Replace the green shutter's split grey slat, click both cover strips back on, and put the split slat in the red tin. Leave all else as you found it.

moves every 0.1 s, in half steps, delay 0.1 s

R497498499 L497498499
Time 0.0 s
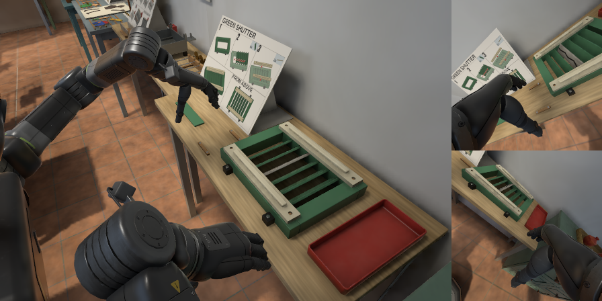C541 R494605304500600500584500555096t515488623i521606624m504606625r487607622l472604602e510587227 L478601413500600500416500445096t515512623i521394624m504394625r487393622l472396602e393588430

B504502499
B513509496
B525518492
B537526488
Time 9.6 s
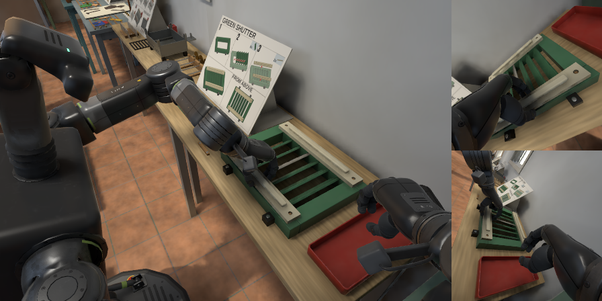C541 R558598322501594534502466594015t515532624i523562625m506562625r490540566l479539559e509600241 L517629375500600500412500452033t515476624i523428625m506428625r490460565l479461559e456587432

L494494501i497524493r500500497l501500498
L490490498t504460482r500500497l501499498
L488486497i497524492m500522491r500500497l500500498
L488482497t504461483i498525492r500500497l500500498
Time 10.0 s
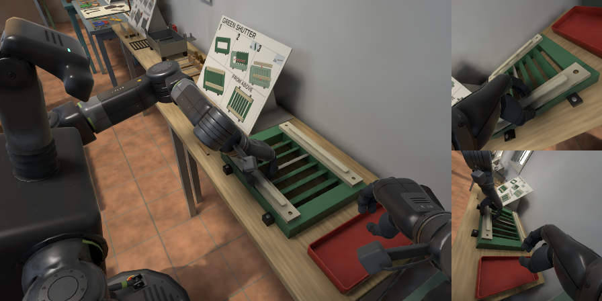C541 R559598322501594534502466594015t515532624i523562625m506562625r490540566l479539559e509600241 L517629375500600500412500452032t516475624i523429626m506429626r490460562l479460555e456587432

L490484498
L492482497500500500500i497526491m498524490r500499497l500499498
L495482498
L503486503
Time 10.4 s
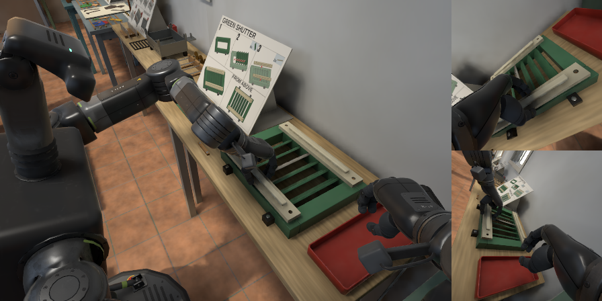C541 R559598322501594534502466594015t515532624i523562625m506562625r490540566l479539559e509600241 L516627374500600500412500452031t517475624i525429626m507429625r491460559l479460553e456585432

L507488506i496525492m499522491r499499499l500499499
L504486505
L501486502
Li497524492r500499499l500499499
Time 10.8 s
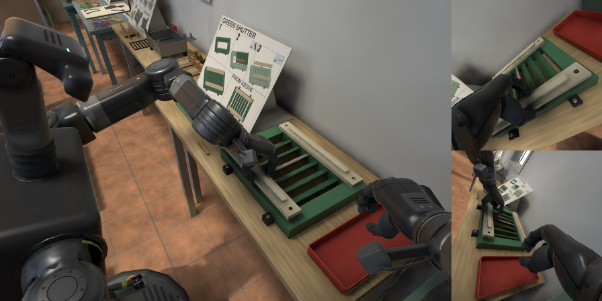C541 R559598322501594534502466594015t515532624i523562625m506562625r490540566l479539559e509600241 L517625375500600500412500452032t516476624i524429626m507429625r490459557l478459552e456585432

hold
hold
L497494467501500497500
L494492431504500494500
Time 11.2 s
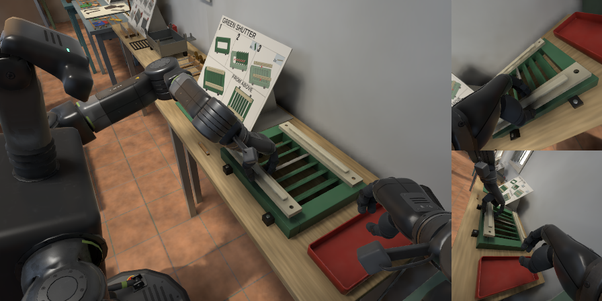C541 R558598322501594534502466594015t515532624i523562625m506562625r490540566l479539559e509600241 L517624375500600500412500452032t516476624i524429626m507429625r490458556l478458551e456584432

L493488403506500493500e540474420
L495490402506500493500e531450415
L496488404506500493500e521434413
L495490407505500491500e518444410
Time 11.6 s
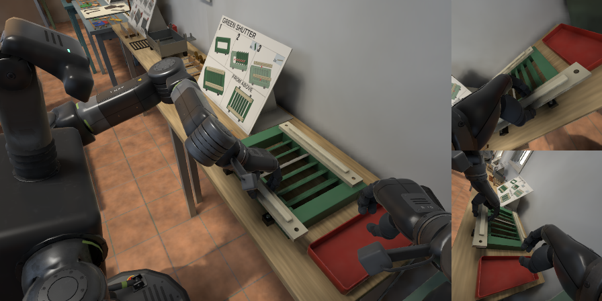C541 R559598321501594534502466594015t515532624i523562625m506562625r490540566l479539559e509600241 L517622358504600504412505452032t516476624i524429626m507429625r490458556l478458551e462580419

L495494408505500491500e519470411
L495504413504500494500e519492413
L498526434502500495500
L496550460
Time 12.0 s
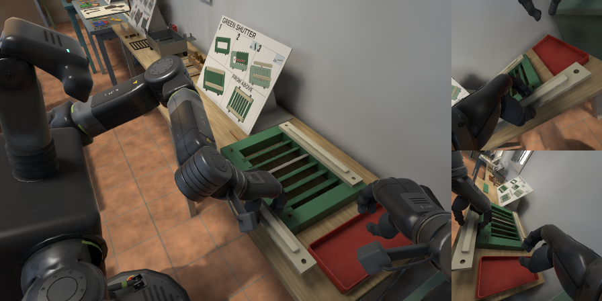C541 R558598322501594534502466594015t515532624i523562625m506562625r490540566l479539559e509600241 L517623341508599507413510452031t516476624i524429626m507429625r490458556l478458551e465572403

L497568484e516550482
L498568496e514552492
L497556499e510544493
L496540502e506536499
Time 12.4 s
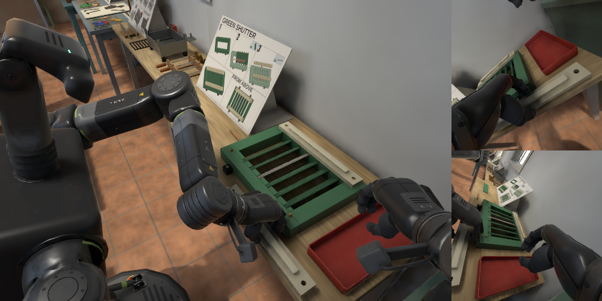C541 R559598322501594534502466594015t515532624i523562625m506562625r490540566l479539559e510601241 L517635337509599507413511452031t516476624i524429626m507429625r490458556l478458551e468579398

L496522500e504528500
hold
hold
hold
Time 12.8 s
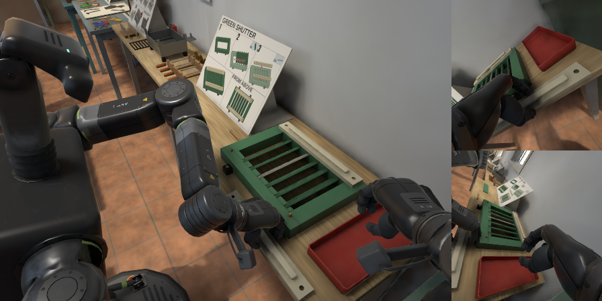C541 R558598322501594534502466594015t515532624i523562625m506562625r490540566l479539559e509600241 L517639337509599507413511452031t516476624i524429626m507429625r490458556l478458551e469584398

L498500501t502478494i499512497m499511496
Lt500499500i500500501m500501500
Lt500501500i500499500m500499500
Lt500501500i500498500m500498500
Lt500501499i500498499
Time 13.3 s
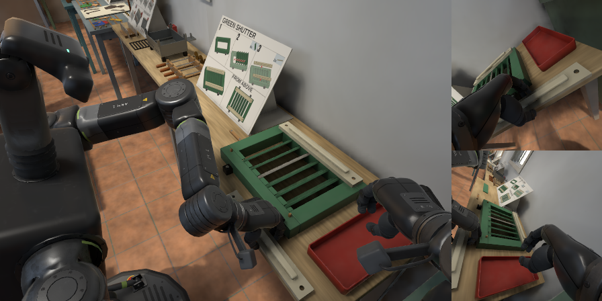C541 R558598322501594534502466594015t515532624i523562625m506562625r490540566l479539559e509600241 L517639337509599507413511452036t516478624i524428626m507428626r490458556l478458551e469584398

L498492501t500502500i500498500m500498500
L498460501t500509500i499493500m500492500r500500503l500502503
L499424503t499510500i499492500m499488499r500501504l500501503
L500398504t499507500i500495499r500502507l501502506e486432497
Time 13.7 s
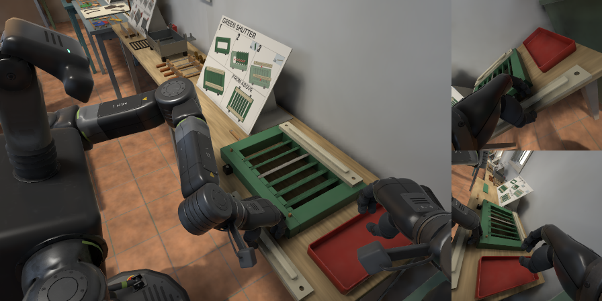C541 R559598322501594534502466594015t515532624i523562625m506562625r490540566l479539559e509600241 L517635337509599507413511452046t516483624i524423626m507423626r490458557l478459552e469584398

L502398510t499502500i500499500m499496500l501501503e475404498
L520410531m500502500r500500504e470406511
L540430559499500503500t500499500m500504500r500500502l500500502e475444533
L559458586497500503500r500500502
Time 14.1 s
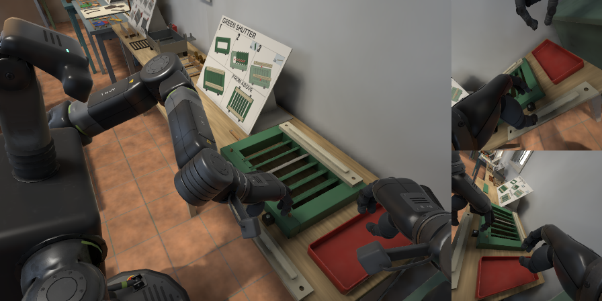C541 R558598321501594534502466594015t515532624i523562625m506562625r490540566l479539559e509600241 L519618340509599507413512452054t515488624i524420626m506417625r490460564l479460556e465569399

L569480599495500504500r500500502
L573494604495500504500l500500502
L573496604497500503500r500500501
L573496604497500503500
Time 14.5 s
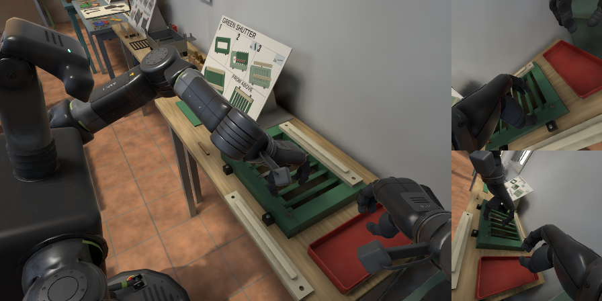C541 R559598322501594534502466594015t515532624i523562625m506562625r490540566l479539559e509600241 L532614358506600504413507452053t515487624i524420626m506419625r490460566l478460559e462568409

L571496604497500503500l501501501
L571496604497500503500
L573496604497500503500
L573496604497500503500
